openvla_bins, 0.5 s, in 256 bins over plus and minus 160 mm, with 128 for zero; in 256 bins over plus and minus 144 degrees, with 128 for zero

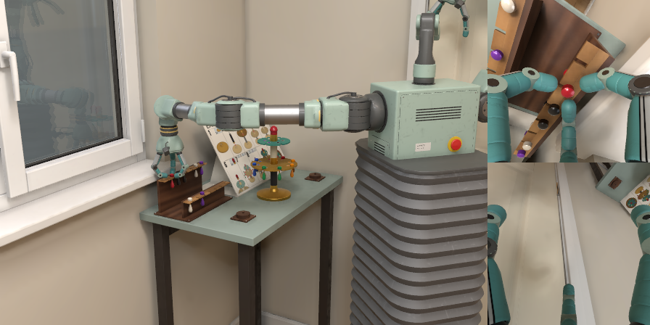R 649 -452 1925, -9 76 65, -84 -40 36, 142, tips 0 -82 147, 71 41 147, -71 41 147. L -248 49 2012, 2 96 28, -87 15 -46, 28, tips 0 22 132, 20 -11 133, -19 -11 132. Base. Camera 729, -2 -96 -28

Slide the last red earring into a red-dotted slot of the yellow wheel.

128 128 128 128 128 128 255 128 128 128 128 128 128 128 128 128 128 128 128 128 128 128 34 128 124 128 125 129 128 131 130 129 128 128 128
